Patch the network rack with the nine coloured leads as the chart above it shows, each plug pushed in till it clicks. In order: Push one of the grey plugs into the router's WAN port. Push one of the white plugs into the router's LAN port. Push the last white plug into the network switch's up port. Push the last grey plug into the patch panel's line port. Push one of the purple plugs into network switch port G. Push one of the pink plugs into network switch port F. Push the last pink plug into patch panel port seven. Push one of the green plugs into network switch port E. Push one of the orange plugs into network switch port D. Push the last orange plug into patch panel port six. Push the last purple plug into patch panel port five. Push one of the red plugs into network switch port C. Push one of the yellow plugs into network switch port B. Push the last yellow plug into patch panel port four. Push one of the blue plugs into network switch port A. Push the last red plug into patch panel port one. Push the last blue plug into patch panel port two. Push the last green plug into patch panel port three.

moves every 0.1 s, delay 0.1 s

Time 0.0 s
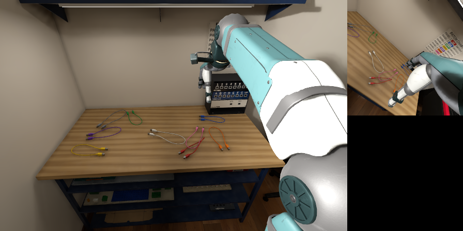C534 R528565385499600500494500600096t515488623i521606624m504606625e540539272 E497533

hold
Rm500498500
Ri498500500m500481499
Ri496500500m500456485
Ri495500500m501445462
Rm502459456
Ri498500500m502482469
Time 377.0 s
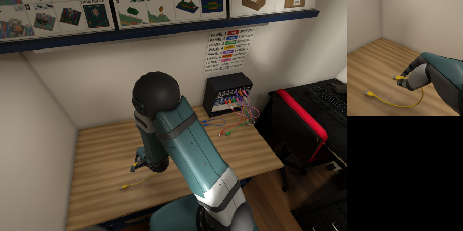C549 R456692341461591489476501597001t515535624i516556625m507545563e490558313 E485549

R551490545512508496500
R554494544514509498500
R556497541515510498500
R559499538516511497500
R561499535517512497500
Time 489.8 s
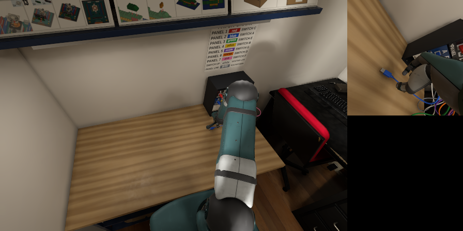C549 R572717420529596503488500599014t515526624i515567625m506544574e553589347 E485549

hold
hold
hold
R495505501500501502500
R490512502500502503500
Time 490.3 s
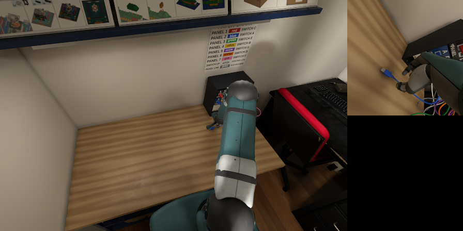C549 R572717420529596503488500599014t515526624i515567625m506544574e553589347 E485549

R487518502500502504500
R488521502500502504500
R492518501
R496512500500501501500
R498506500
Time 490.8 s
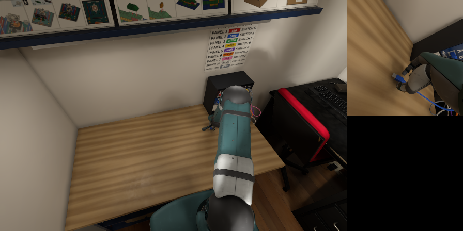C549 R567727421524597502491500600014t515526624i515567625m506544574e551597350 E485549

hold
hold
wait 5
R500499499t500504500i500496500
R501498498
R501499498i500496500
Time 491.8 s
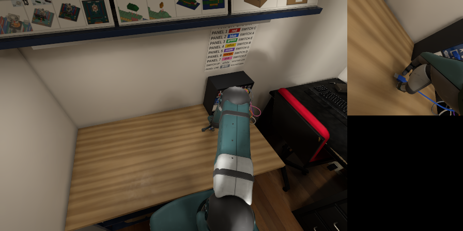C549 R566728420523597502491500600013t515527624i515566625m506544574e551598350 E485549

Rt500503500i500496500
Rt500503500i500496500
Ri500495500
Rt500503500i500495500
Rt500503500i501495500
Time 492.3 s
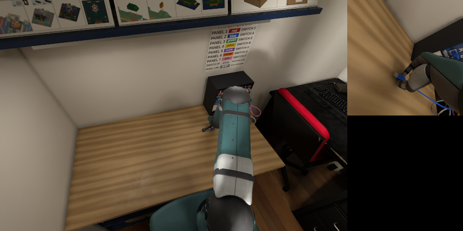C549 R566727420523597502492500600005t515532624i516560625m506543574e551597350 E485549

Ri500497499m500500499
R500500500500501501500t500503499m500500497
R500500500500506504500t500506499i501495499
R502500500500511508500i501495499m500500497
R503501500500517512500m500500497
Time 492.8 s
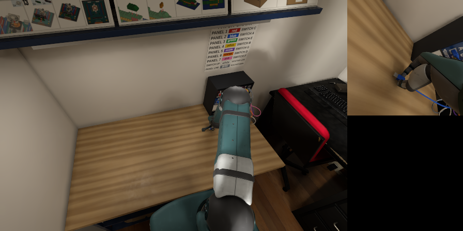C549 R566727420521598501495500600003t515533624i516558626m506544572e552597350 E485549

R503501500501521515500
R503501500503523516500
R503502499504523515500
R503502499506522515500
R503502499507522515500
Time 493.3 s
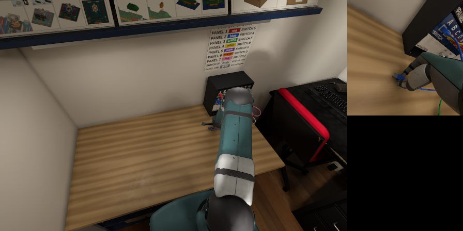C549 R567728420494600502533500594003t515533625i516558626m506544569e554598350 E485549

R503502497509522515500
R502502496510521514500
R502502496512520514500
R502503496514520514500
R501504496516518514500
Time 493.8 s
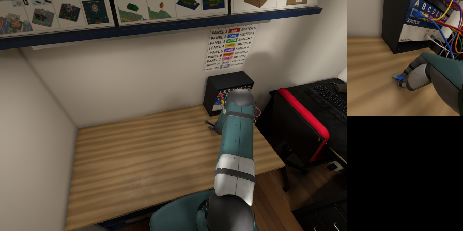C549 R567728420472592527568500573003t514533625i516558626m506544569e556600350 E485549

R501504496517517514500t502504499m500500499
R500505496519515514500
R500505497521513513500
R500505496521511511500
R500504497521509510500
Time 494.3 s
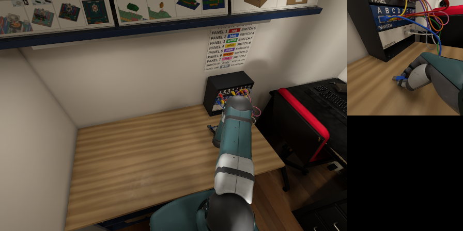C549 R567729419464567564587500549003t516533625i516558626m506544568e557610351 E485549

R500504498518506508500
R500503498514504506500t499505498i500494498
R500501498508502503500
R500501499503501501500
hold
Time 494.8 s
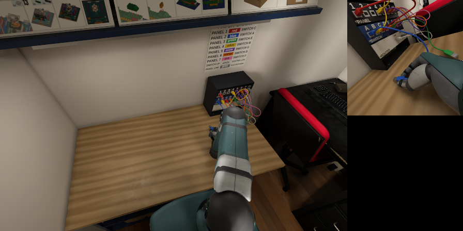C549 R567729419464542583592500540003t515533624i516558626m506544568e557623351 E485549

hold
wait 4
Rt500508499i501492498
R501498499t501516496i502485495
R502488494t502524491i504476489m500500498
R504475489499502501500t503527489i505473487m500500497
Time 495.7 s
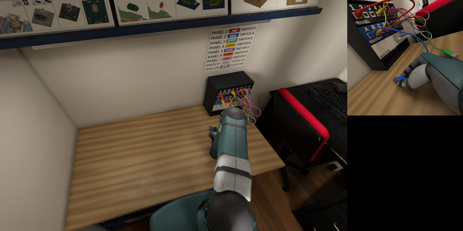C549 R567729418464541584592500540002t515533625i516557626m506544568e557623351 E485549

R508459483498503501500t503527489i505473487
R510448479497503501500m500500497
R510443480496503502500m500501498
R511441484496504503500m500501498
R514439493495504503500
